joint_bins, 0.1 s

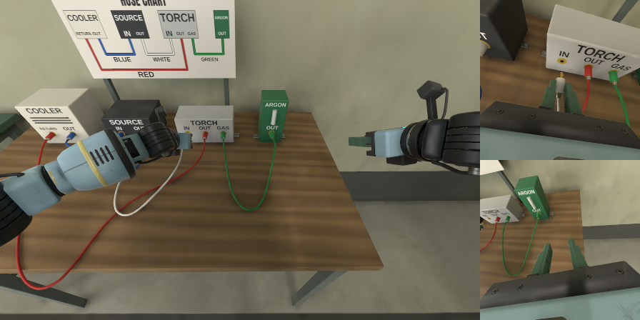R joints -17 118 29 131 -133 39 77, 515 -291 1079, 76 16 -63, 20 -98 0, 32. L joints 86 35 -78 86 -150 57 62, 689 204 927, 75 -2 -66, -2 -100 1, 16. Torso joints 462. Base. Head 0 46. Camera 159 0 1380, 69 0 -72, 0 -100 0

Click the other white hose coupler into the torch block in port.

128 128 128 128 128 128 128 75 128 126 128 121 131 124 125 1 128 128 128 128 128 128
